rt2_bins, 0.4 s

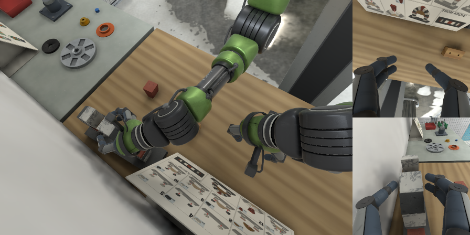R 729 -359 222, 15 -86 -49, -98 -17 1, 57, tips 0 -38 146, 12 36 146, -12 36 146. L 530 -32 231, -12 -1 -99, 20 -98 -1, 60, tips 0 39 145, 12 -38 146, -12 -38 147. Base. Camera 722 -28 739, -23 -36 -91, -66 74 -13

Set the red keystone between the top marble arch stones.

0 92 129 150 152 123 128 133 128 127 128 128 130 128 128 129 128 128 128 128 128 128 128 134 128 128 128 128 128 128 128 128 128 128 128 128
